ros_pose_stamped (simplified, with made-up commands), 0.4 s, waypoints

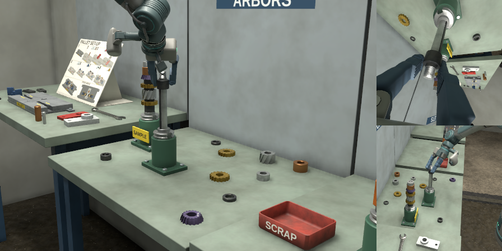R 659 -24 271, 30 57 -76, -89 46 0, 35. Base. Camera 144 -1200 473, 45 86 -26, 89 -47 0
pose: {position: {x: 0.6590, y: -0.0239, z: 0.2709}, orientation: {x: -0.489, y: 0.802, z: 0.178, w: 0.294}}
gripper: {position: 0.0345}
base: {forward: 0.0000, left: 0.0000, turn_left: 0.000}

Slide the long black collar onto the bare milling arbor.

pose: {position: {x: 0.6580, y: -0.0238, z: 0.2180}, orientation: {x: -0.489, y: 0.802, z: 0.178, w: 0.293}}
gripper: {position: 0.0247}
